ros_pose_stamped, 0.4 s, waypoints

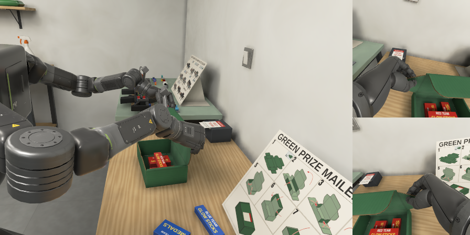R 611 -142 965, 23 68 -70, 96 -30 3, 0, tips 15 37 124, 21 51 124, 4 52 126, -13 53 123, -28 50 109. L 609 142 968, 25 -67 -70, -95 -32 -3, 3, tips 15 -36 124, 21 -53 125, 4 -54 125, -12 -56 122, -28 -53 109. Base. Camera 354 -852 1325, 26 90 -35, 97 -26 4
right_pose: {position: {x: 0.6114, y: -0.1425, z: 0.9654}, orientation: {x: -0.739, y: -0.552, z: -0.318, w: 0.220}}
right_gripper: {position: 0.0000}
right_thumb: {thumb_x: 0.0150, thumb_y: 0.0368, thumb_z: 0.1243}
right_index: {index_x: 0.0205, index_y: 0.0509, index_z: 0.1243}
right_middle: {middle_x: 0.0040, middle_y: 0.0518, middle_z: 0.1257}
right_ring: {ring_x: -0.0126, ring_y: 0.0532, ring_z: 0.1227}
right_little: {little_x: -0.0280, little_y: 0.0499, little_z: 0.1095}
left_pose: {position: {x: 0.6086, y: 0.1419, z: 0.9679}, orientation: {x: 0.746, y: -0.544, z: 0.320, w: 0.212}}
left_gripper: {position: 0.0026}
left_thumb: {thumb_x: 0.0148, thumb_y: -0.0355, thumb_z: 0.1245}
left_index: {index_x: 0.0207, index_y: -0.0528, index_z: 0.1252}
left_middle: {middle_x: 0.0038, middle_y: -0.0535, middle_z: 0.1253}
left_ring: {ring_x: -0.0123, ring_y: -0.0557, ring_z: 0.1221}
left_little: {little_x: -0.0275, little_y: -0.0526, little_z: 0.1087}
base: {forward: 0.0000, left: 0.0000, turn_left: 0.000}

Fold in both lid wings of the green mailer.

right_pose: {position: {x: 0.6007, y: -0.1395, z: 0.9647}, orientation: {x: -0.814, y: -0.428, z: -0.355, w: 0.171}}
right_thumb: {thumb_x: 0.0180, thumb_y: 0.0595, thumb_z: 0.1154}
right_index: {index_x: 0.0200, index_y: 0.0439, index_z: 0.1209}
right_middle: {middle_x: 0.0043, middle_y: 0.0455, middle_z: 0.1223}
right_ring: {ring_x: -0.0120, ring_y: 0.0489, ring_z: 0.1205}
right_little: {little_x: -0.0277, little_y: 0.0493, little_z: 0.1094}
left_pose: {position: {x: 0.5974, y: 0.1389, z: 0.9676}, orientation: {x: 0.818, y: -0.421, z: 0.356, w: 0.163}}
left_gripper: {position: 0.0005}
left_thumb: {thumb_x: 0.0177, thumb_y: -0.0593, thumb_z: 0.1163}
left_index: {index_x: 0.0206, index_y: -0.0437, index_z: 0.1210}
left_middle: {middle_x: 0.0046, middle_y: -0.0452, middle_z: 0.1224}
left_ring: {ring_x: -0.0120, ring_y: -0.0517, ring_z: 0.1202}
left_little: {little_x: -0.0275, little_y: -0.0496, little_z: 0.1087}
base: {forward: 0.0001, left: -0.0001, turn_left: 0.000}
